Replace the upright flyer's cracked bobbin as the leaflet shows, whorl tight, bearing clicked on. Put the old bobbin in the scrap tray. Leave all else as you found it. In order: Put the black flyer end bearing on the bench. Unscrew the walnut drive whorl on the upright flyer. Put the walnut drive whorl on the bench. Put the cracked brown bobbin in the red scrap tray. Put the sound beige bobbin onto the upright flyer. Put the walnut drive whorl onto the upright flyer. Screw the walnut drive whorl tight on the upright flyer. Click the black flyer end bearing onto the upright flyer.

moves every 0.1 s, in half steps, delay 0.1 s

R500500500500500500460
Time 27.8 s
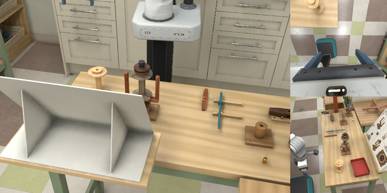C538 R424636585501600500401501512110e492541637

R508500490500500500460
R519500475500500500460
R532502456500500500460
R545502439500500500460
R555504425500500500463
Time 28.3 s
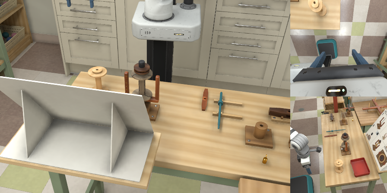C538 R430637577500600500401500513078e493541635

R561504416
R563504412
R565504411
R565504411
R565504411
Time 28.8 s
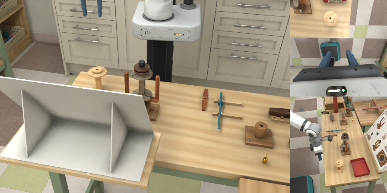C538 R446638555500600501401500513050e494543625

R565504411
R565504411
R563504412
R563504412
R565504411
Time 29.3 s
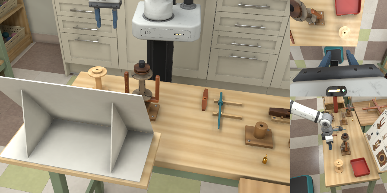C538 R463639532500600501401500512050e495548612

R565504411
R566506413
R564506414
R564504414
R562504413
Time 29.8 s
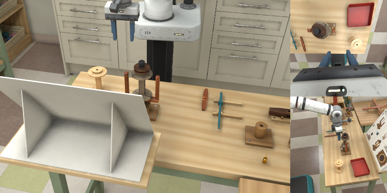C538 R479640509500600501401500512050e498556596

R556504422
R548504433
R540502448497498499500
R530502459
R517500476
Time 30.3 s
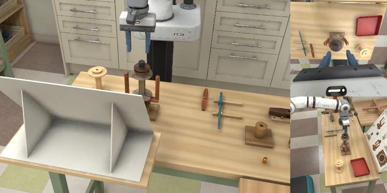C538 R491641493500600500401500512050e502565583

R508500490
R503500498
hold
hold
hold
R499502503500500500490
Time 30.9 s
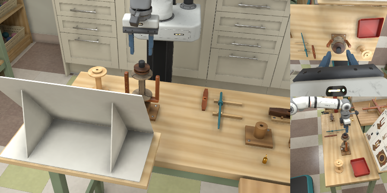C538 R492641491500600500401500512050e503566582

R500518507
R504536512
R502550510
R502552506
R501544502
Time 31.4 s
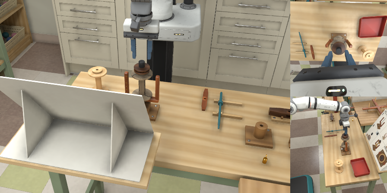C538 R493649493500600500401500512040e503567582

R500530500
R500514500
hold
hold
R500500500500500500460
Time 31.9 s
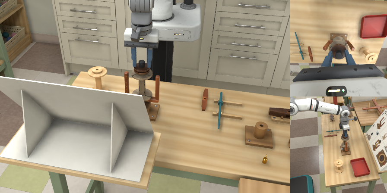C538 R493654493500600500401500512040e503568581

hold
hold
R501498502
hold
hold
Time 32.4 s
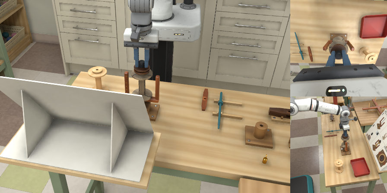C538 R492654493500600500401500512021e503568581

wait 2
R501482502500504500500
R503464501500508500500
R508450502500512500500
R520456498500516500500
R541474493500516500500
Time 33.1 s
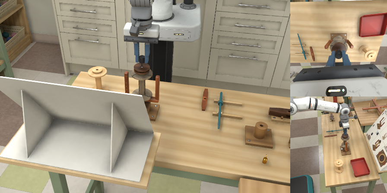C538 R494647493500600500402500518021e504566583

R562490488500516500500
R585510485500516500500
R600526482500518500500
R600544482500518500500
R591560483499516498500
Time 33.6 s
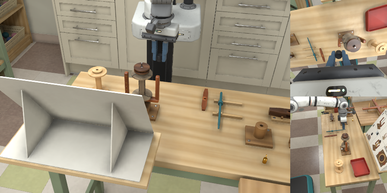C538 R513648489500600500406500533021e513569579

R577580488499516498500
R562592491499516498500
R546602492500516500500
R533608494500516500500
R524612496500516500500
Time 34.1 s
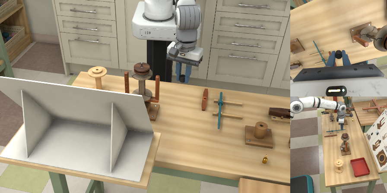C538 R530671486500600500411500546021e520579571

R516610499499516498500
R510604500499518498500
R506594501497518499500
R504580499498516501500
R503564501500516500500
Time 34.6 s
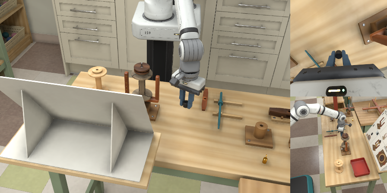C538 R533698486500600500420500559021e522591563

R500542500500514500500
R500524500500510500500
R500510500
R500504500
hold
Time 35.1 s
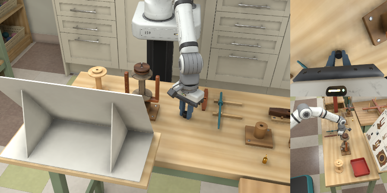C538 R533706486500600500425500566021e523595561

hold
R498502501500500500520
hold
hold
hold
hold
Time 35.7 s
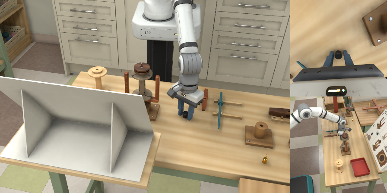C538 R533707486500600500425500566040e523595561

hold
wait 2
R500478500500508500533
R500456500500518500500
R498432501498528501500
R497418502500536500500
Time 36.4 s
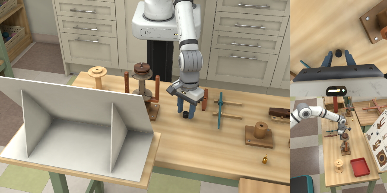C538 R533701486500600500431500572047e522591564

R493402500500540500500
R487394502500542500500
R479392505500540500500
R472394505500540500500
R459400507500540500500
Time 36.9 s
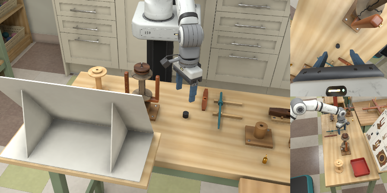C538 R530675487500600500460500592073e519578572

R447406508500542500500
R433416512500540500500
R421426513500540500500
R411444516500540500500
R407460516500540500500
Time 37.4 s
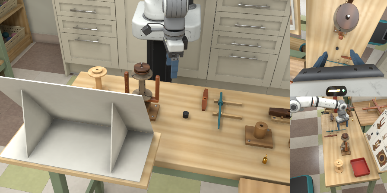C538 R514653489500600500496500600073e511569579

R412478517502540499500
R424490514500540500500
R441504509500540500500
R459514507501540502500
R479530505501540502500
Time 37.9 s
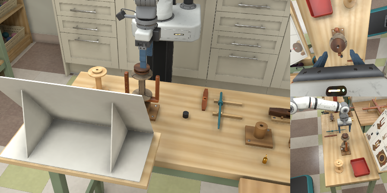C538 R494650493500600500532500595073e503567582

R494542502500540500500
R500538500500532500500
R500528500500524500500
R500514500
R501504502500504500500
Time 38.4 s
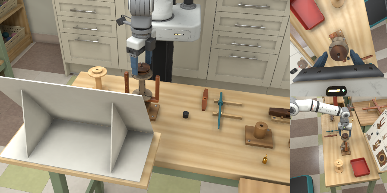C538 R492658493500600500557500582073e502569580

hold
R500500500500500500460
R500500500500500500460
R500500500500500500460
R500498500500500500460
R500498500500500500460
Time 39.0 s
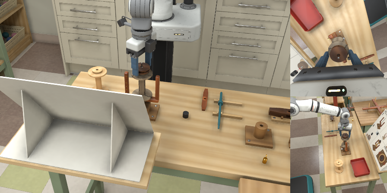C538 R493658493500600500558500582057e502569580

R501500502500500500490
R501500502498500501490
R501500502500500500490
hold
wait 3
R501498502500456500500
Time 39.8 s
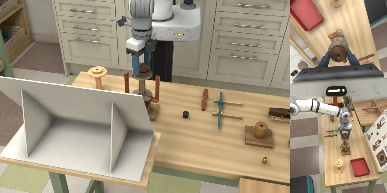C538 R492658493500600500558500582055e502569580

R501498502500414500500
R501498502500392500500
R501498502500390500500
R500498500500390500500
R500498500500390500500
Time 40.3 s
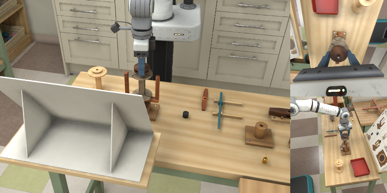C538 R493658493500600500484500599055e502568580

R500498500501390502500
R500498500501390502500
R500498500501392502500
R500498500501392502500
R500498500501390502500
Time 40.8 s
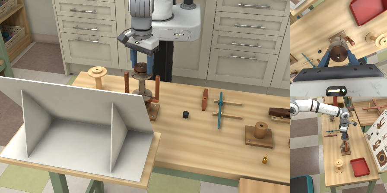C538 R492658493500600500410500543055e502568580

R500498500501390502500
R500498500501392502500
R500498500499392503500
R500498500498390501500
R500498500498390501500
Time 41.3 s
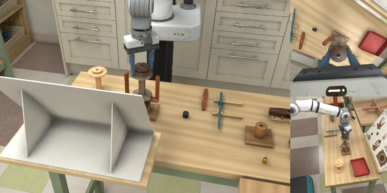C538 R492658493501600500414501449055e502569580

R500498500498390501500
R501498502499392503500
R501498502498392501500
R501498502500390500500
R501498502500390500500
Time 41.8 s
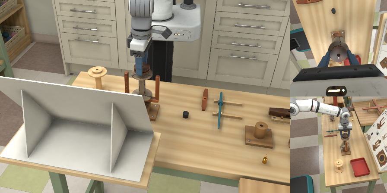C538 R492658493500600500494500400055e502569580

R501498502500392500500
R501498502500392500500
R501498502500398500500
R501500502500434500500
R501500502500474500500
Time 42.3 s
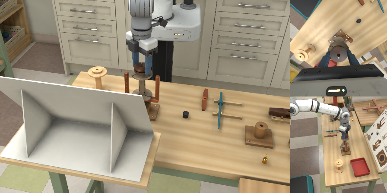C538 R492658493500600500576500435055e502568580

hold
hold
R501500502500500500510
R501500502500500500508
hold
hold
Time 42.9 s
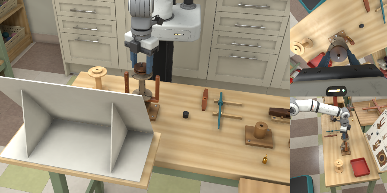C538 R493658493500600500579500439061e502568580

R500498500500508500500
R500498500500544500500
R500500500500586500500
R500500500500608500500
R498500501500612500500
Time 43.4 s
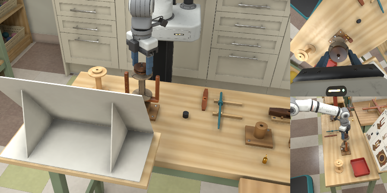C538 R493658493500600500549500413063e502569580

R498500501500612500500
R500500500500612500500
R500500500500612500500
R500498500500612500500
R501498502500612500500
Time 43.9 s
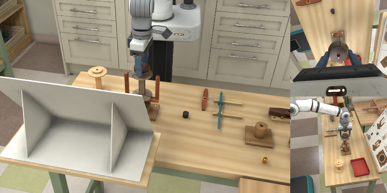C538 R493658493500600500453500412063e502569580

R500498500497612499500
R500500500497612499500
R500500500500612500500
R500500500500610500500
R500500500500610500500
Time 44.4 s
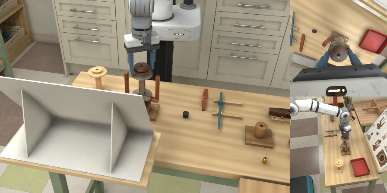C538 R493658493500600500400500492063e503569580

R499498503499612498500
R499500503499612498500
R500500500500612500500
R502500499500612500500
R500500500500612500500
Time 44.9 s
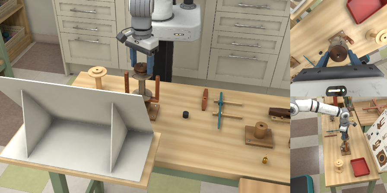C538 R493658493500600500439500579063e503569580

R498500501499612498500
R500498500499612498500
R500498500498612501500
R501498502500612500500
R501500502500612500500
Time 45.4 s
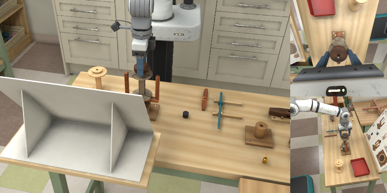C538 R492658493500600500533500594063e502568580

R500500500500612500500
R500500500498604501500
R500500500498568501500
hold
hold
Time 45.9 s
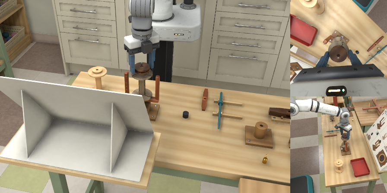C538 R493658493500600500591500542063e503568580

R500500500500500500460
R500498500500500500460
R500498500500500500460
R501498502500500500460
R501498502500500500490
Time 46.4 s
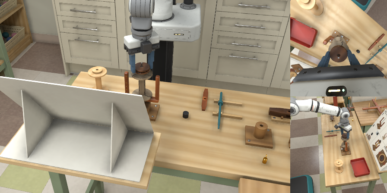C538 R492658493499600500591500541055e503568580

R501498502500500500490
R501498502500500500490
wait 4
R501498502500454500500
R501498502502410499500
R501498502502390499500
R501498502500388500500
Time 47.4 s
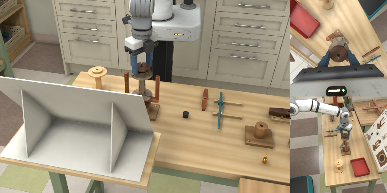C538 R492658493500600500560500580055e502568580

R501498502502388499500
R501498502503388501500
R501498502501388502500
R501498502503388501500
R501498502503388501500
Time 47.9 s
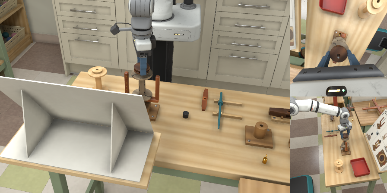C538 R492658493500600499465501594055e502568580

R501498502503388501500
R501498502501388502500
R501498502501388502500
R501498502501388502500
R501498502502388503500
